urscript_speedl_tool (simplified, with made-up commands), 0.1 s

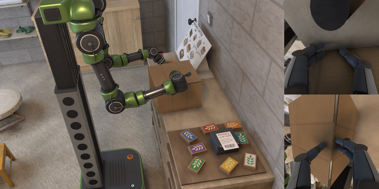R 138 1005 1363, 16 81 57, 33 50 -80, 26, tips 0 -24 146, 12 18 146, -12 20 146. L 75 1170 1616, 6 92 -38, 100 -6 -1, 38, tips 0 29 146, 12 -26 146, -12 -26 147. Base. Camera 1193, -5 61 79, 100 8 0

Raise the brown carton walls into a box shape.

right: speedl(in_tool([-0.004, -0.031, 0.030, 0.00, 0.00, 0.00]), a=5)
right: rq_move(233)
right: set_thumb([0.000, 0.016, -0.011])
right: set_index([0.000, -0.017, -0.004])
right: set_middle([0.000, -0.020, -0.005])
left: speedl(in_tool([0.053, -0.014, -0.169, 0.00, 0.00, 0.00]), a=5)
left: rq_move(177)
left: set_thumb([0.000, 0.000, 0.000])
left: set_index([0.000, 0.000, 0.000])
left: set_middle([0.000, 0.000, 0.000])
set_base([0.000, 0.000, 0.00])
